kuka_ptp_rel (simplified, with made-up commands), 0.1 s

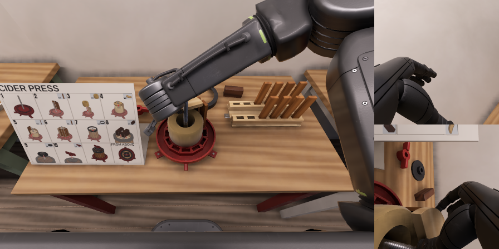R joints 117 3 -119 113 58 -71 73, 475 43 201, 32 -43 -85, 80 60 0, 30, tips 13 9 104, 13 66 105, 5 38 53, -8 36 47, -18 35 42. L joints 84 106 -63 114 126 -36 -26, 451 405 419, 55 -27 -79, -71 34 -62, 81, tips 13 10 103, 18 -89 104, 3 -90 105, -11 -90 102, -24 -88 86. Torso joints 686. Base. Head 0 54. Camera 125 3 586, 58 0 -81, 0 -100 0

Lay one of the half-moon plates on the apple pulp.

R: PTP_REL {A1 -0.26, A2 -0.08, A3 -0.16, A4 0.02, A5 -0.32, A6 -0.05, A7 0.24}
R: GRIP(14.7)
